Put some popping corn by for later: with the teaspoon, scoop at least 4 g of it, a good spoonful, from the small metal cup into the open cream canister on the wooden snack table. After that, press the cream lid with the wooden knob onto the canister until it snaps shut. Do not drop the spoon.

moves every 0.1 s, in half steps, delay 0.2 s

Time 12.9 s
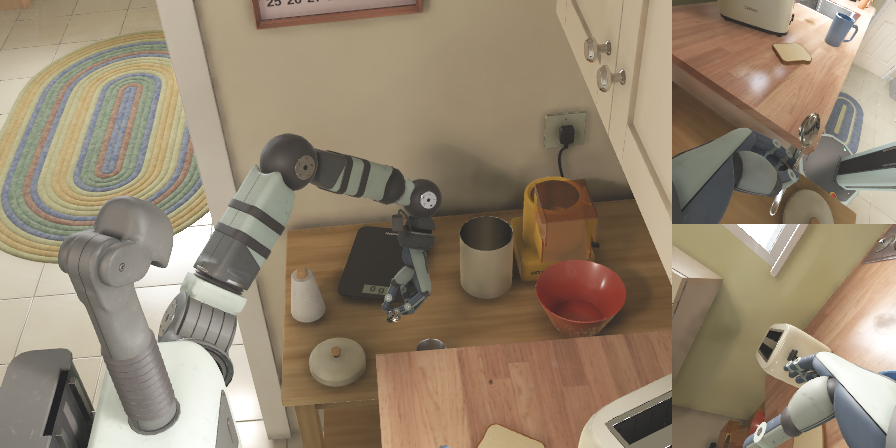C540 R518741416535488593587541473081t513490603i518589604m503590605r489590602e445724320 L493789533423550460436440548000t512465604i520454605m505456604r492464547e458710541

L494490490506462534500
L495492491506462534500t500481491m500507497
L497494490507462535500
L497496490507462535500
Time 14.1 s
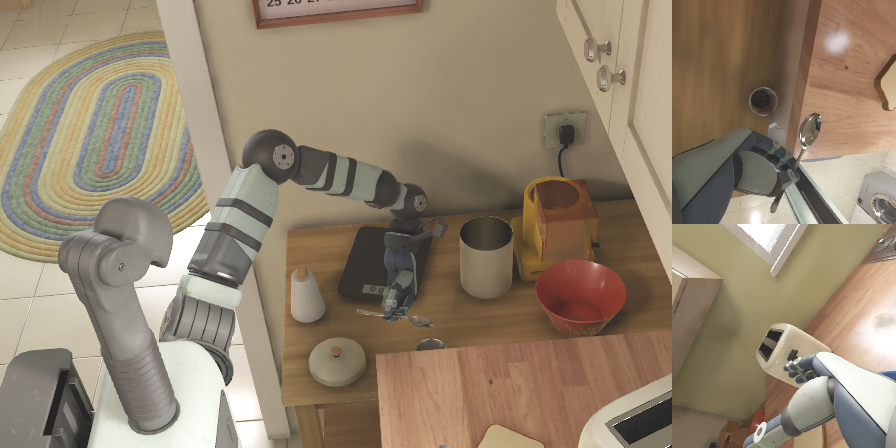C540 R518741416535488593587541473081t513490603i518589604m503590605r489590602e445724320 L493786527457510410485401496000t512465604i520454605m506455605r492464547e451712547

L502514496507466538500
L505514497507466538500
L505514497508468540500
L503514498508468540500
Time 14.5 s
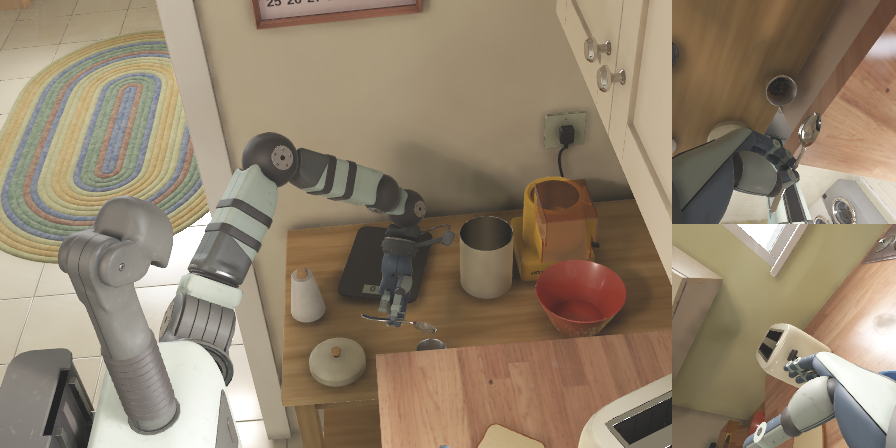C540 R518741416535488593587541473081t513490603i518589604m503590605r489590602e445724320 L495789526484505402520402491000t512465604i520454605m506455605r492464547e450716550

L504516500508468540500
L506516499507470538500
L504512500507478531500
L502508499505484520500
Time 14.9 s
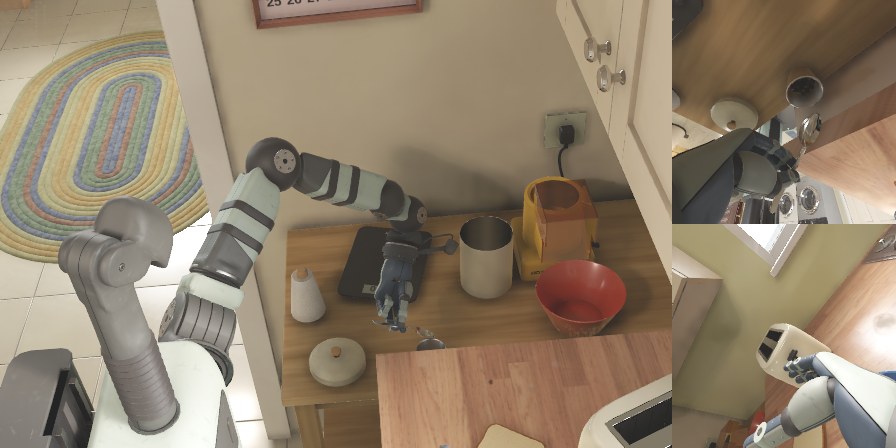C540 R518741416535488593587541473081t513490603i518589604m503590605r489590602e445724320 L498793526505509401551414495000t512465604i520454605m506455605r492464547e451720552

L501504497502492511500
L499500498500496504500
hold
hold
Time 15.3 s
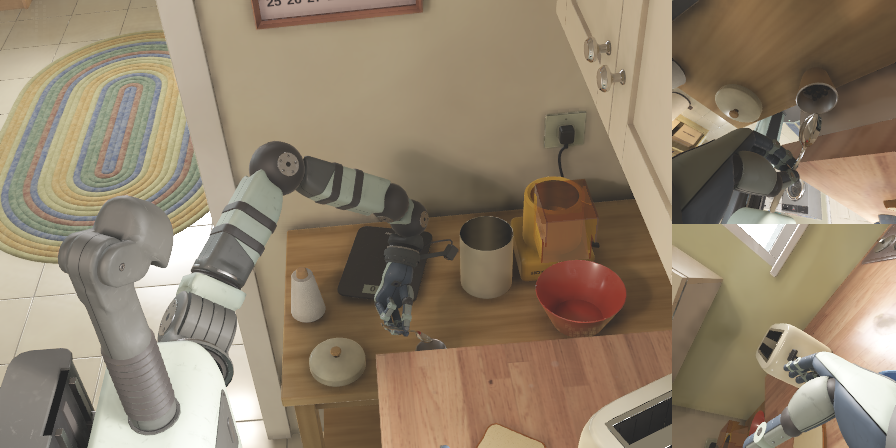C540 R518741416535488593587541473081t513490603i518589604m503590605r489590602e445724320 L499795526512513402560420497000t512465604i520454605m506455605r492464547e452721552

hold
L501512502492500514500
L505526504483498526500
L509532504480496533500
L510532505480498533500
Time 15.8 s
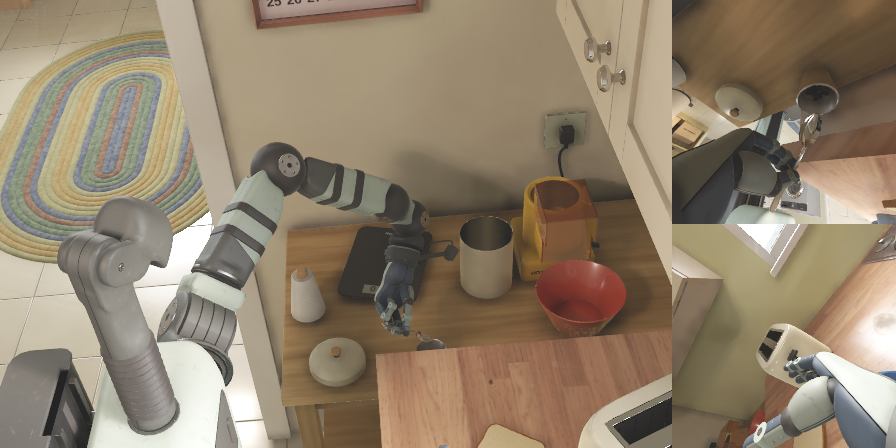C540 R518741416535487593587541473081t513490603i518589604m503590605r489590602e445724320 L499797526512509401566425500000t512465604i520454605m506455605r492464547e456726551

L508530505484498528500
L507530503488498523500
L505528501491500517500
L503526501495500510500
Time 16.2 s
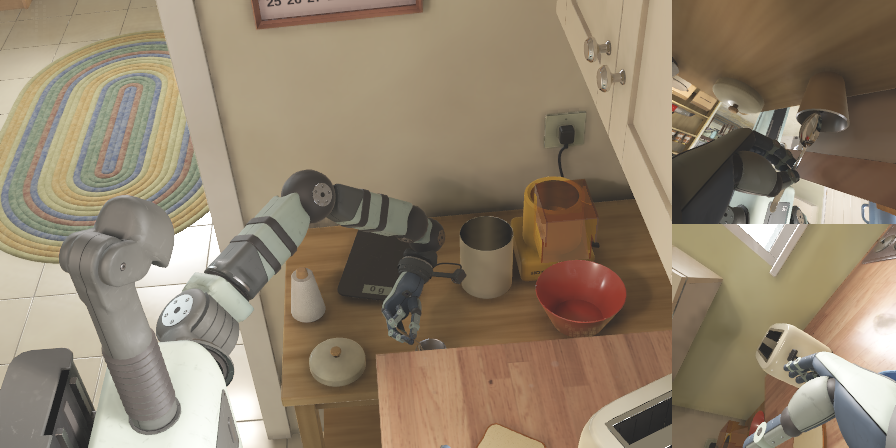C540 R519741417535488593587541473081t513490603i518589604m503590605r489590602e445724320 L501803527512500401580441510000t512465604i520454605m506455605r492464547e464737550

L500522500498500501500
L497520499503500493500t502481491i499506497m499508496
L495516499509500483500
L493514497512502474500
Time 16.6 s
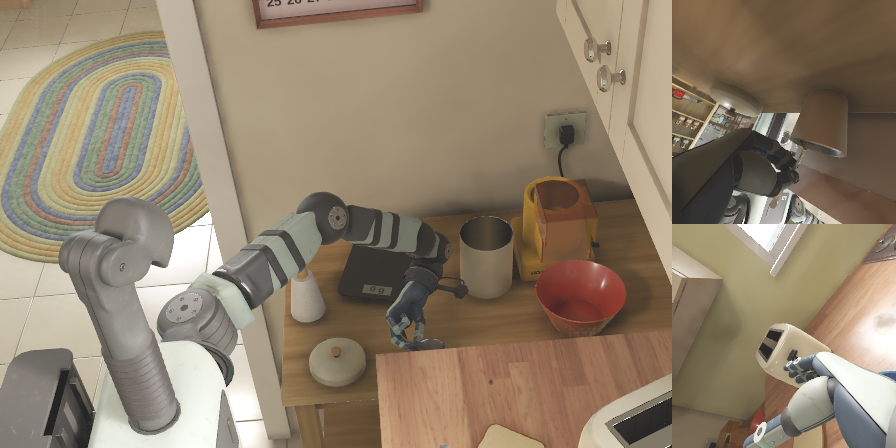C540 R519741416535488593587541473081t513490603i518589604m503590605r489590602e445724320 L503809528512497401584447512000t511465604i520455604m506455605r492464547e468747548

L497512499515506467500
L498510501517506466500
L499506503517508466500
L497504502514510466500
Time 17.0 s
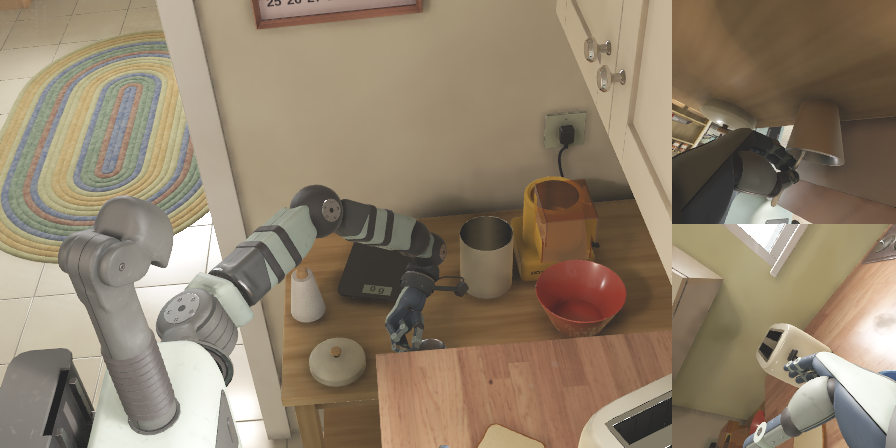C540 R518741416535488593587541473081t513490603i518589604m503590605r489590602e445724320 L502813528509504401572431504000t511465604i520455604m506455605r492464547e464740550

L493500500514510466500
L490496499513508467500
L490496499513508467500
L487498498513508464500
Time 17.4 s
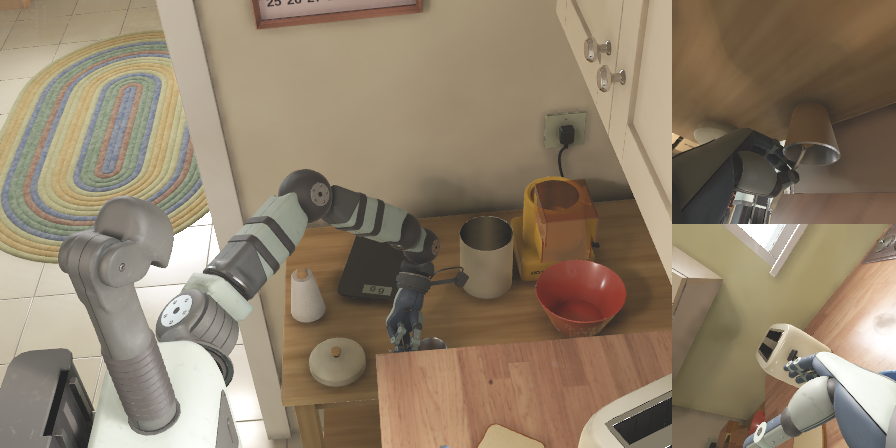C540 R519741416535488593587541473081t513490603i518589604m503590605r489590602e445724320 L501814528505512401554416493000t512465604i520455604m506455605r492464547e461734551

L487498498513508464500
L487500498512506465500
L487502498512504465500
L489504497512504465500
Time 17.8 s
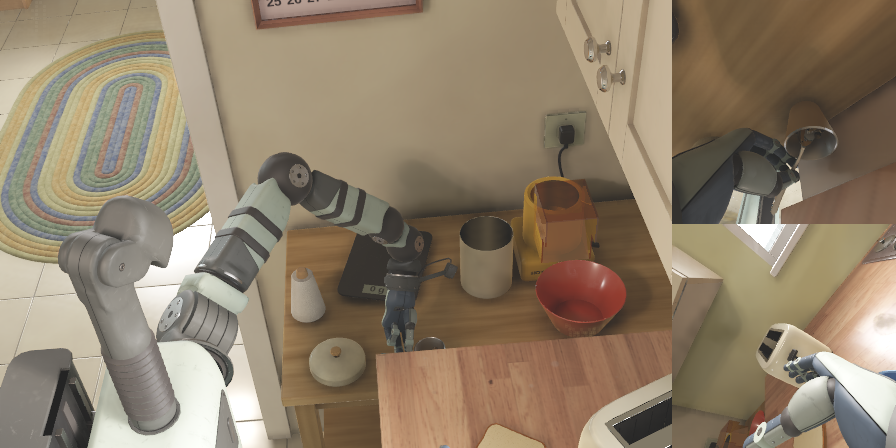C540 R518741416535487593587541473081t513490603i518589604m503590605r489590602e445724320 L499814528504521402526405481000t512465604i520454604m505455605r492464547e451726555

L489506497511502463500
L488506496511502463500e457496514
L489502497511500463500e460494510
L491502496511500463500e466492506
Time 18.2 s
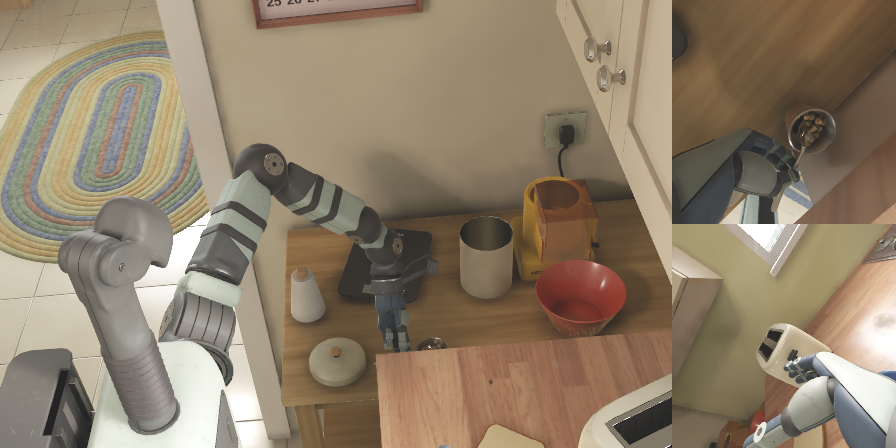C540 R518741416535488593587541473081t513490603i518589604m503590605r489590602e445724320 L497816528508527404502404473000t512465604i520454604m505455605r492464547e443725558

L493500497510500466500e479488501
L495498499509500469500e489486497
L497496499507500480500
L497498499502500492500e505494497
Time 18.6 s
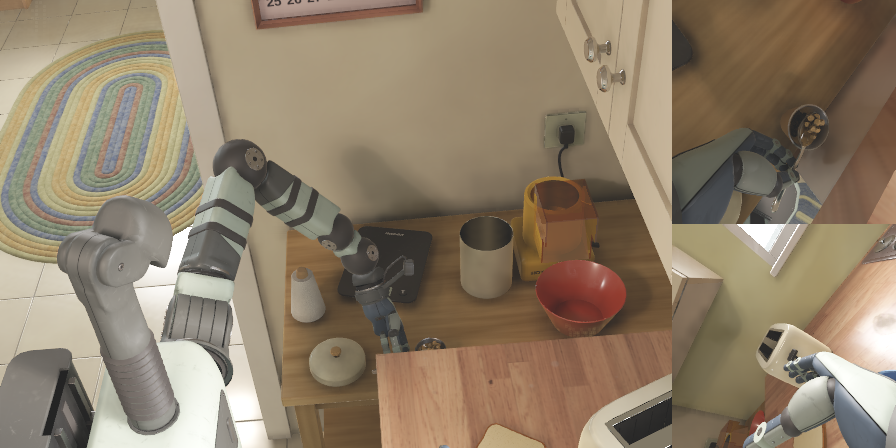C540 R518741416535488593587541473081t513490603i518589604m503590605r489590602e445724320 L496817527515531406476409466000t512465604i520454604m505455605r492464547e435723559

hold
Le513496495
hold
hold
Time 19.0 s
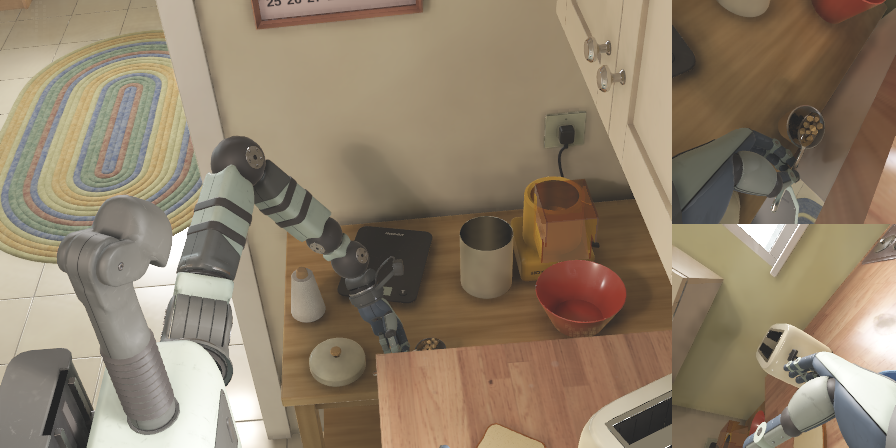C540 R519741416535488593587541473081t513490603i518589604m503590605r489590602e445724320 L496816527519532407468413464000t512465604i520454604m505455605r492464547e436721558

hold
hold
hold
L499496498
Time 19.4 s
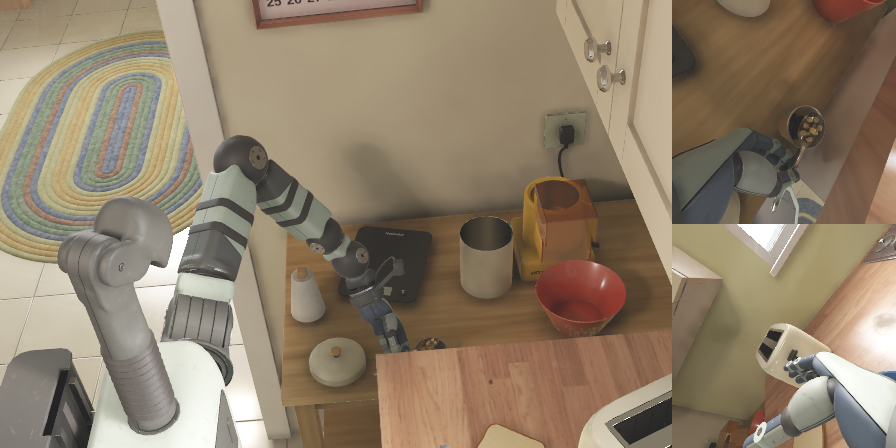C540 R518741416535488593587541473081t513490603i518589604m503590605r489590602e445724320 L496816527518532407468413464000t512465604i520454604m505455605r492464547e436720558

L499488498
L499476503e504478488
L509460515502492499500e510460478
L518450526502484499500e512456474
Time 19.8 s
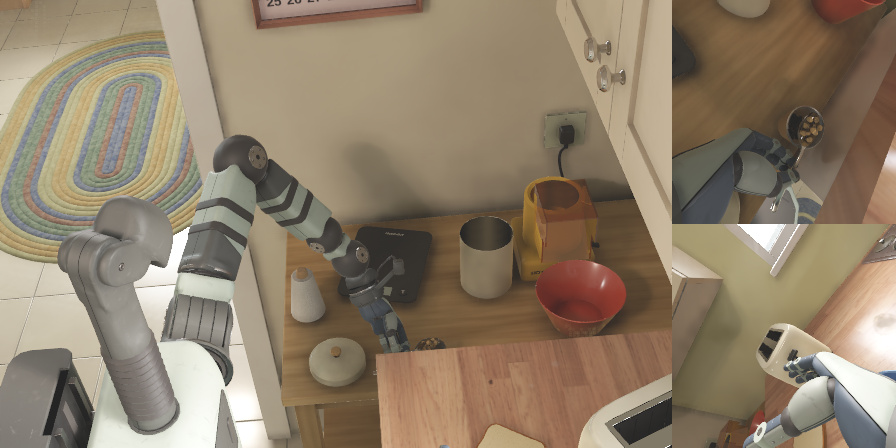C540 R518741416535488593587541473081t513490603i518589604m503590605r489590602e445724320 L496815528519532407468412464000t512465604i520454604m505455605r492464547e437718557

L526448536500480500500t503481491i498506498m499509496e514460473
L530452543500480500500e518470475
L535458547500480500500e520480479
L536460548499482498500e520488483
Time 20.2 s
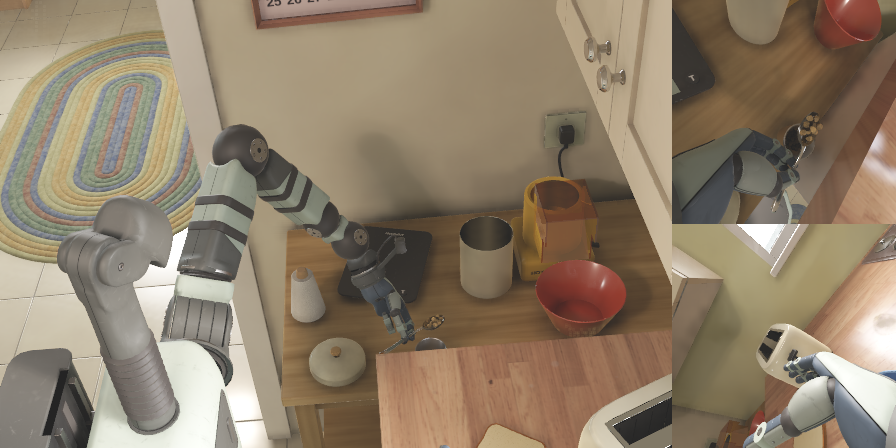C540 R518741416535488593587541473081t513490603i518589604m503590605r489590602e445724320 L501805534529532410473413460000t513465604i520453605m505456605r492464547e440709551

L536466548500484500500e512496493
L537468550500484500500t501481491i499509497m499507496e501502502
L538470552500482500500
L538472552502482499500
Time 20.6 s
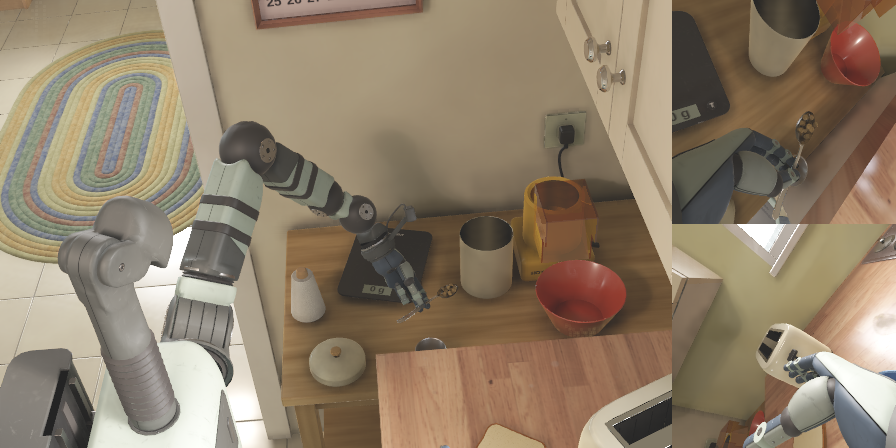C540 R519741416535488593587541473081t513490603i518589604m503590605r489590602e445724320 L509798544540533414478413456000t513465604i519453605m505456605r492464547e442707548

L540476551502482499500
L541478552500482500500
L539478554500482500500
L539480554502480499500
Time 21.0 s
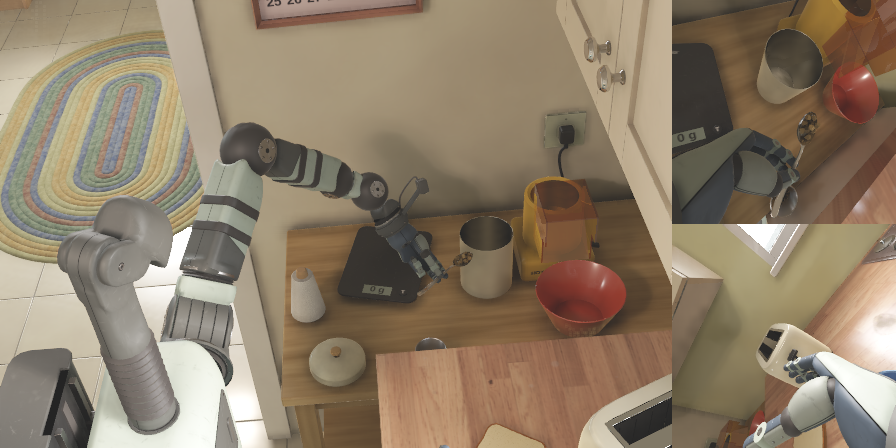C540 R518741416535488593587541473081t513490603i518589604m503590605r489590602e445724320 L519792558552533421485413453000t513465604i520453605m505456604r492464547e443711551

L539484554502478499500
L538484552500476500500t500481492i498507497m500507497
L528490539500480500500
L520494525502484499500
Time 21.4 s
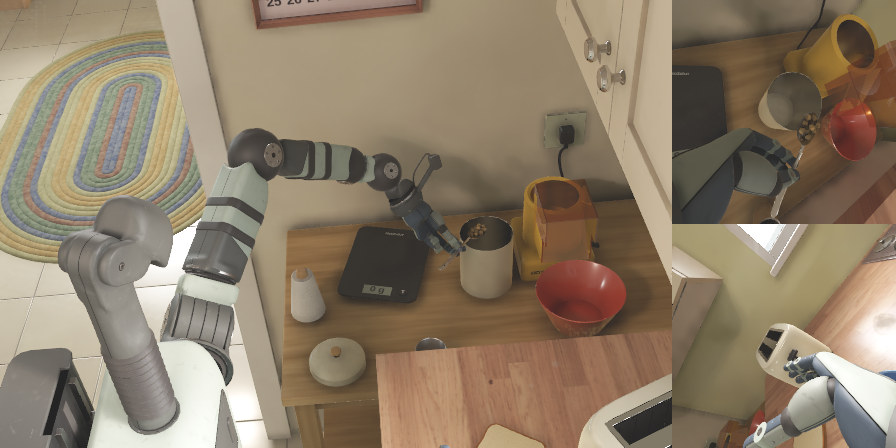C540 R518741416535488593587541473081t513490603i518589604m503590605r489590602e445724320 L528788569562533429491413451000t513465604i520453605m505456604r492464547e445714552

L510496513502490499500
hold
L498496501500498500500
hold
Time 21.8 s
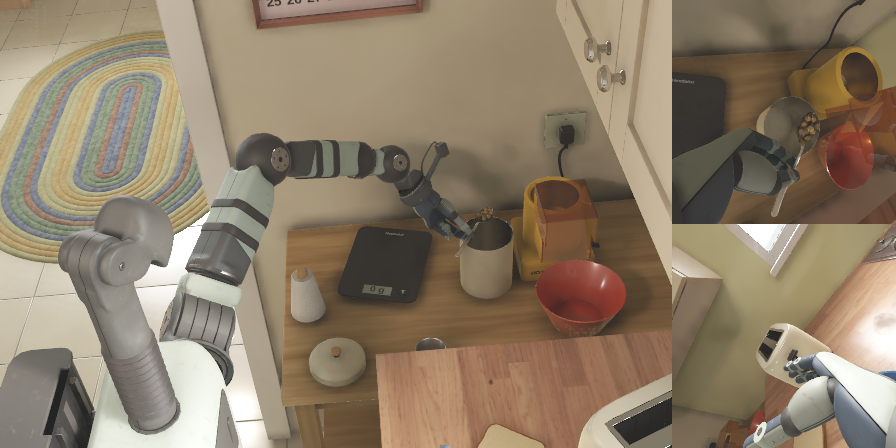C540 R519741417535488593587541473081t513490603i518589604m503590605r489590602e445724320 L533787576570534437497413450000t513465604i520453605m505455605r492464547e447717552

L499498498
hold
hold
hold
L498498497488494503500
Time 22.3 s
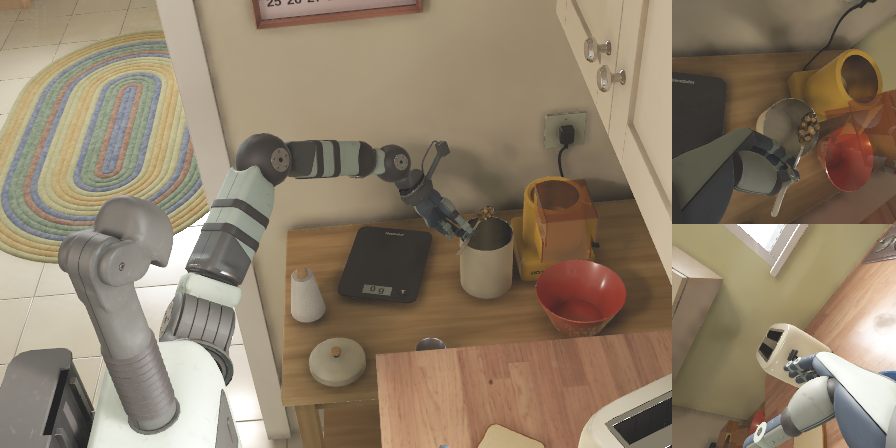C540 R518741416535488593587541473081t513490603i518589604m503590605r489590602e445724320 L534787576570534438497413450000t513465604i520453605m505455605r492464547e447717552

L500498493474488507500
L502500492467488508500
L501500495467488508500
L501500495467488508500
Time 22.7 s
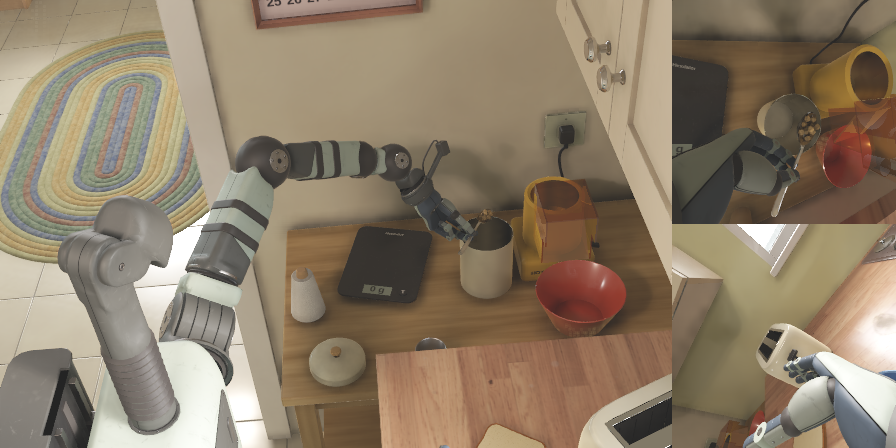C540 R518741416535488593587541473081t513490603i518589604m503590605r489590602e445724320 L534787575573526437504406465000t513465604i520453605m505455605r492464547e446721555

L501498495467488508500
L502498496469486507500t499482491i499508497
L502498496469486507500
L502498499468486505500
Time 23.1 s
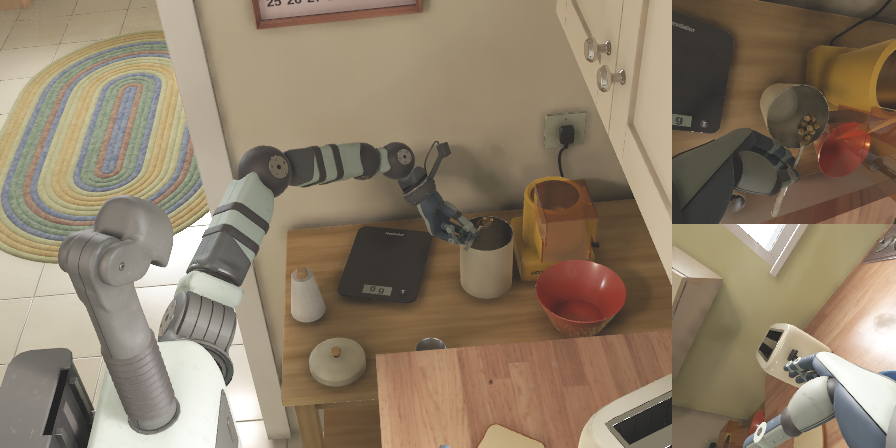C540 R518741417535488593587541473081t513490603i518589604m503590605r489590602e445724320 L535787574578516440513401490000t512465604i520453605m505455605r492464547e445728558

L502500499468486505500
L502498499468488505500
L502498499468488505500
L501498502468486505500
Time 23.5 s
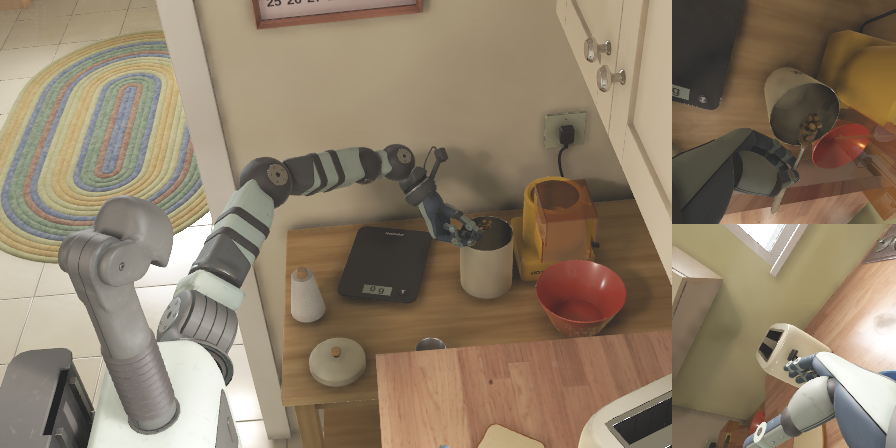C540 R518741417535488593587541473081t513490603i518589604m503590605r489590602e445724320 L537787574583507445517402513000t512465604i521454605m505455605r492464547e445734560

L501496502468484505500
L501496502470484504500
L504494502469484502500
L503494505469482502500
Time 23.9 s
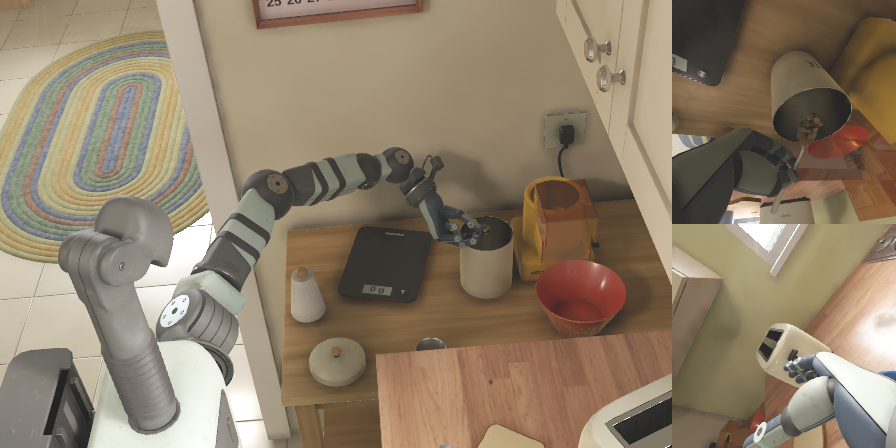C540 R518741417535488593587541473081t513490603i518589604m503590605r489590602e445724320 L538787576589497455518410541000t512465604i521454605m505455605r492464547e444743561

L503494505472482503500
L502492503472482503500
L504492502472484503500
L501492502482490501500
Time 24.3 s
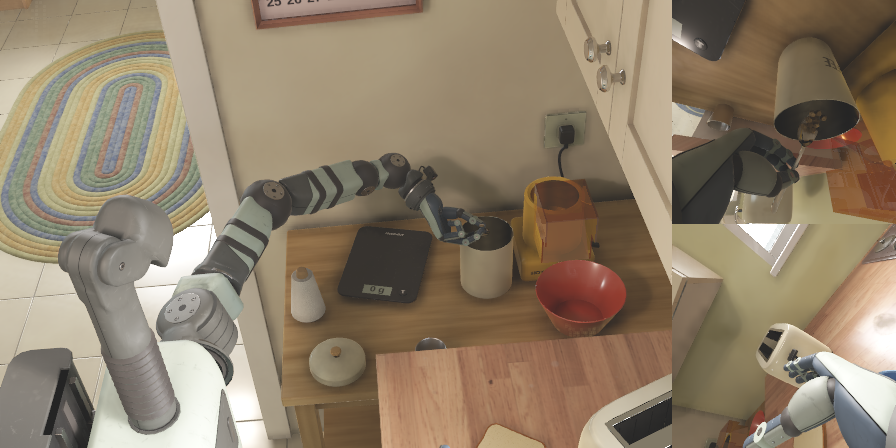C540 R518741417535488593587541473081t513490603i518589604m503590605r489590602e445724320 L540786578595491470513423563000t512465604i521454605m505455605r492464547e442749562

L499492498
L498476497
L497460495502502499500t501482491m499509495
L492454491502506499500
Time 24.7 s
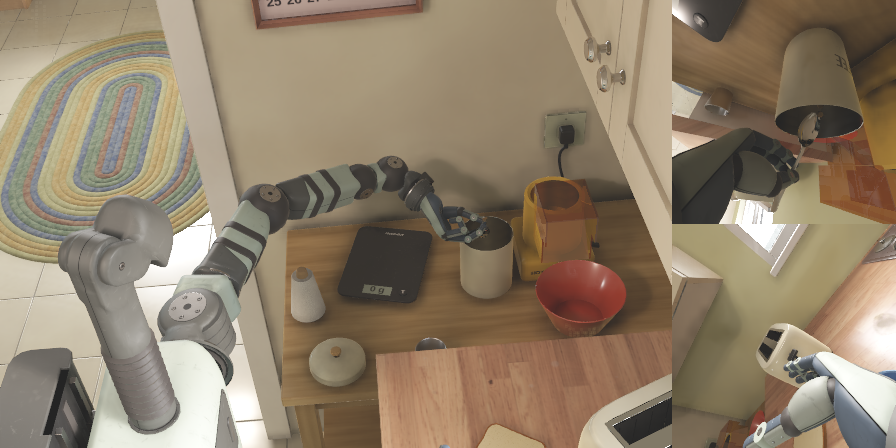C540 R519741417535488593587541473081t513490603i518589604m503590605r489590602e445724320 L540784579596490475511428569000t512465604i521454605m505455605r492464547e441750562

L488456484502514499500
L480468475506524499500m500507497
L471480464509530499500
L463488454509532499500
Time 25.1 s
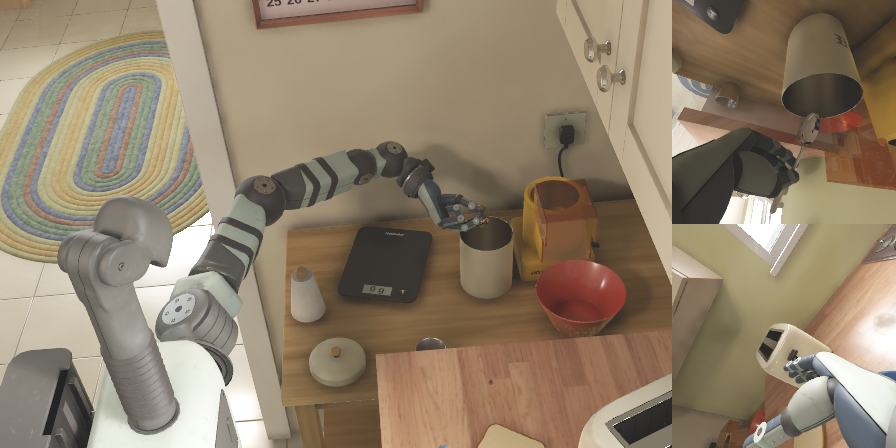C540 R518741416535488593587541473081t513490603i518589604m503590605r489590602e445724320 L538776576594489467515427567000t512465604i520454605m504456605r492464547e440746563

L457492449509534499500
L454496443511536498500
L451500438511536498500
L450504437510534501500
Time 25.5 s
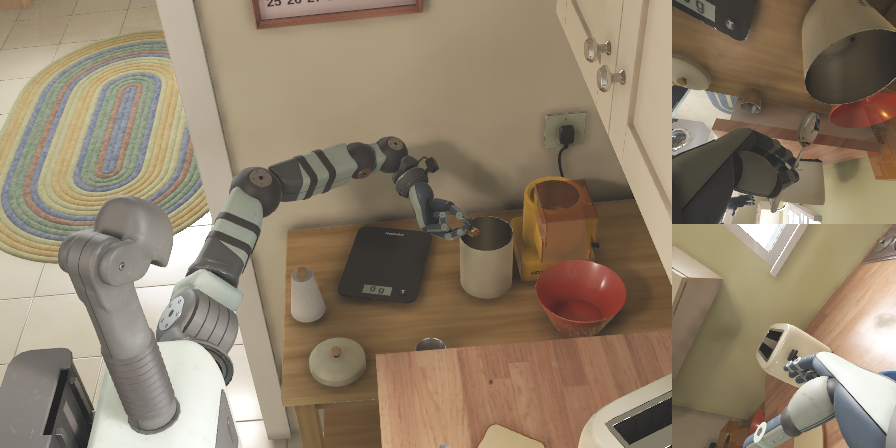C540 R518741417535488593587541473081t513490603i518589604m503590605r489590602e445724320 L529774564581492441532422554000t512465603i520454605m504455605r492464547e438739563

L448510436510534501500
L448516436509534499500
L449520435509534499500
L449526435511536498500
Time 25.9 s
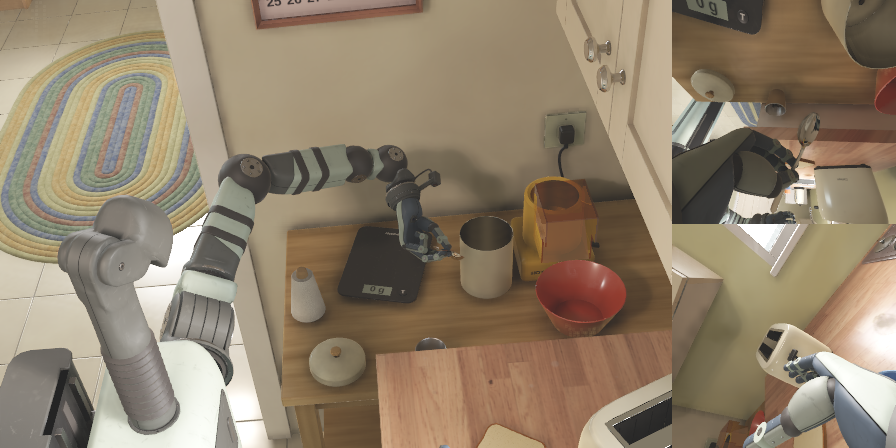C540 R518741416535488593587541473081t513490603i518589604m503590605r489590602e445724320 L519776552565496424543419541000t512465603i520454605m504455605r492464547e436733562

L453530437511534498500t501482492m501508496
L455534441510534501500
L457538444510534501500
L463542450509534499500
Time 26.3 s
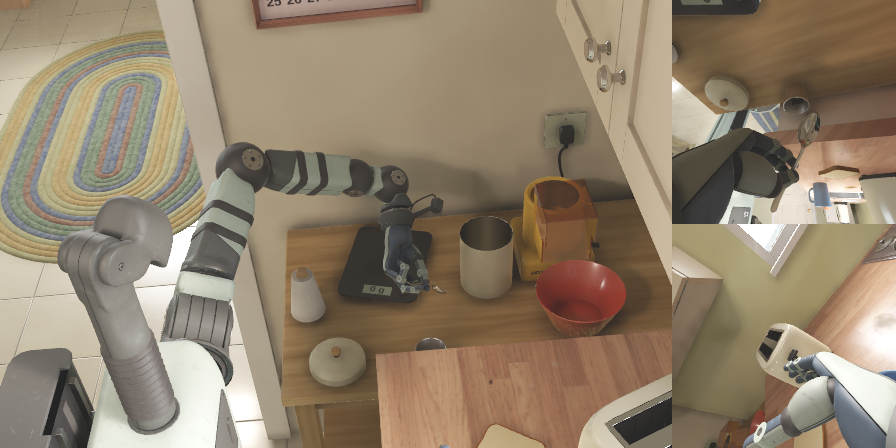C540 R518741416535488593587541473081t513490603i518589604m503590605r489590602e445724320 L506784536541503409551417520000t512465604i520454605m505455605r492464547e438724559

L469544456509534499500e560482468
L479536468509528499500
L486524480504518500500t502482492m499509495
L491512489502508499500
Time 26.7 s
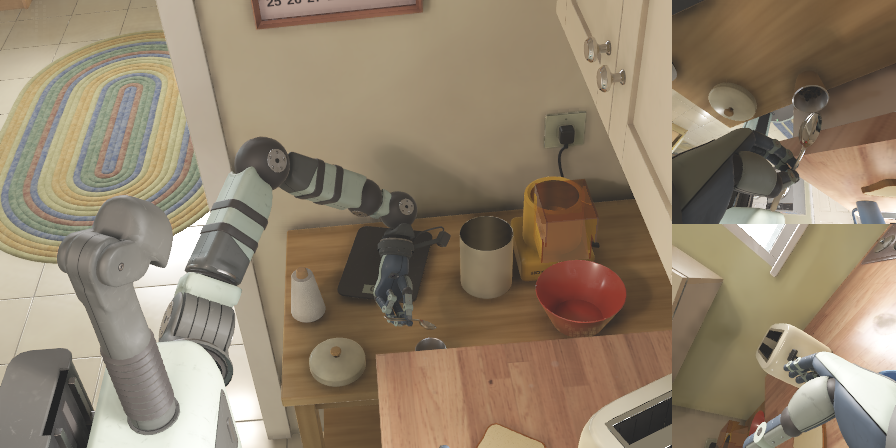C540 R518741416535488593587541473081t513490603i518589604m503590605r489590602e445724320 L499793527519508402554416504000t512465604i520454605m506455605r492464547e446720554

L494504494502504499500
hold
hold
hold
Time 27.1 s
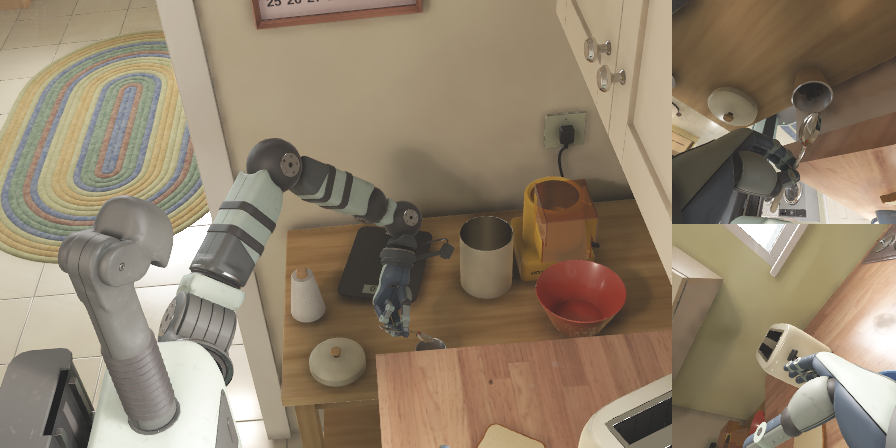C540 R518741416535488593587541473081t513490603i518589604m503590605r489590602e445724320 L498795525513510401554416499000t513465604i520454605m507456605r492464547e451719551

R497500499 L501508502495500515500
L505516504490502529500
L509520507488502535500
L509520507487502533500
L509524507487500533500
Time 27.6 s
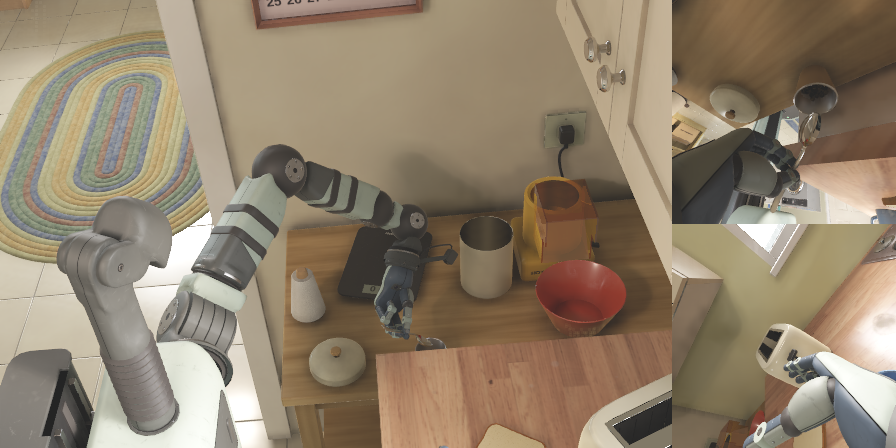C540 R518741416535488593587541473081t513490603i518589604m503590605r489590602e445724320 L499798526511507401565424502000t513465604i520454605m507456605r492464547e455728553

L510528505486498532500
L508528505488498523500
L504526502492500514500
L502524499497500507500
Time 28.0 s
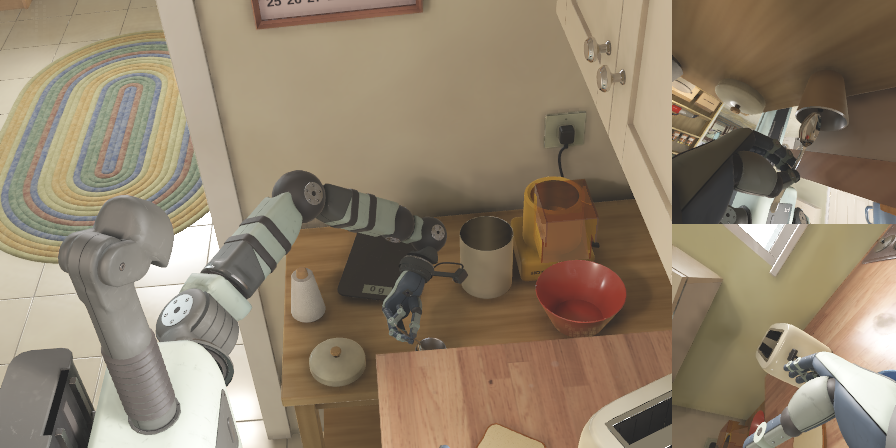C540 R518741417535488593587541473081t513490603i518589604m503590605r489590602e445724320 L501803528510500400580441508000t513465604i520454605m507456605r492464547e459740553

L499522498
L496518498501500495500
L496516498506502487500
L496514498511502479500
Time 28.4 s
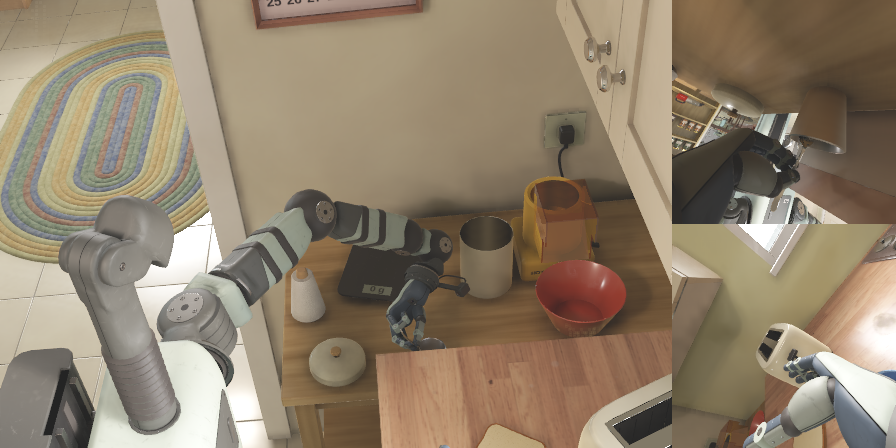C540 R518741416535488593587541473081t513490603i518589604m503590605r489590602e445724320 L502809528510497401584447510000t512466604i520455604m507455605r492464547e462748552

L496512498515504470500
L497510499515506467500
L500508500515508467500
L498504501515508467500
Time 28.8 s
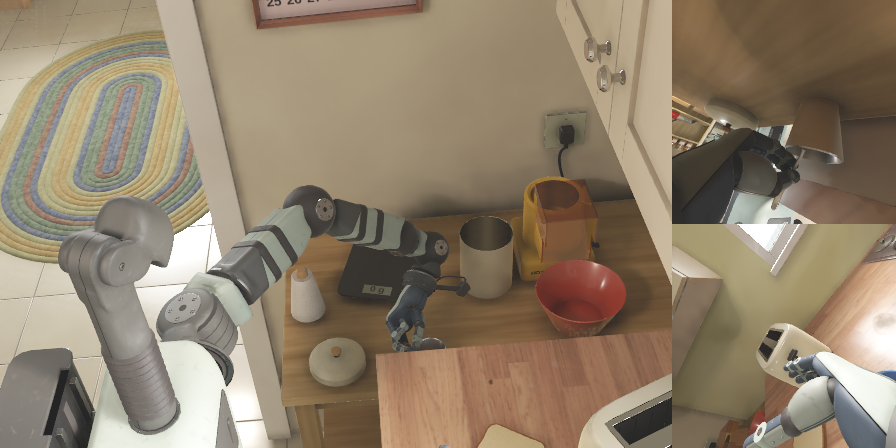C540 R518741417535488593587541473081t513490603i518589604m503590605r489590602e445724320 L502812528508503400575434504000t512466604i520455604m507455605r492464547e462744552

L496500500514508468500
L492498498513510467500
L489496497513510467500
L487496498513508467500e507456480
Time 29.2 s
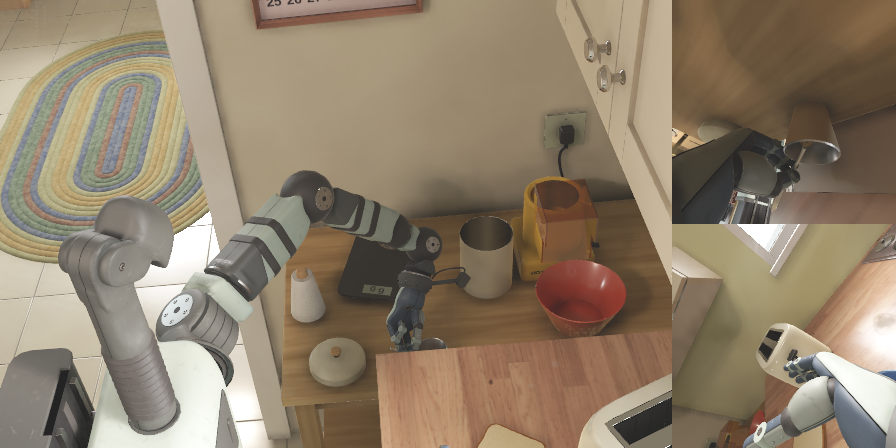C540 R518741416535488593587541473081t513490603i518589604m503590605r489590602e445724320 L501814528504513401554416491000t512466604i520455604m507456604r492464547e462732549

L487498498513506467500
L489500497513506467500
L489502497511506468500
L487504498510504466500t502481492i498506498
